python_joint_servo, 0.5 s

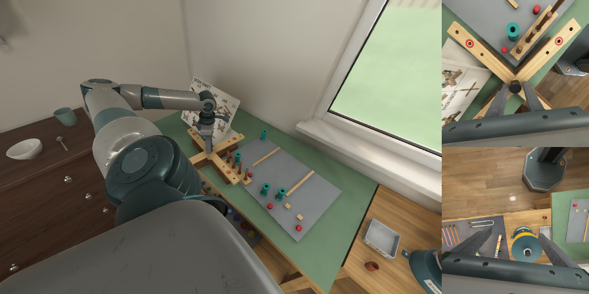R joints 112 48 -96 97 -74 98 -131, 604 -303 391, 0 0 -100, 0 100 0, 128. L joints 106 106 -121 118 78 -78 163, 311 612 98, -1 0 -100, -52 -86 0, 41. Torso joints 723. Base. Head 62 45. Camera 92 73 690, 33 62 -71, 88 -47 0
right.servo_j([1.955, 0.834, -1.676, 1.688, -1.294, 1.719, -2.280])
right.gripper.move(0.128)
left.servo_j([1.842, 1.855, -2.119, 2.054, 1.367, -1.357, 2.841])
left.gripper.move(0.041)
torso.move(0.723)
base.move(0.000, 0.000, 0.000)
head.move(1.081, 0.791)

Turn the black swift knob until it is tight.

left.servo_j([1.834, 1.853, -2.116, 2.052, 1.369, -1.352, 2.757])
left.gripper.move(0.019)
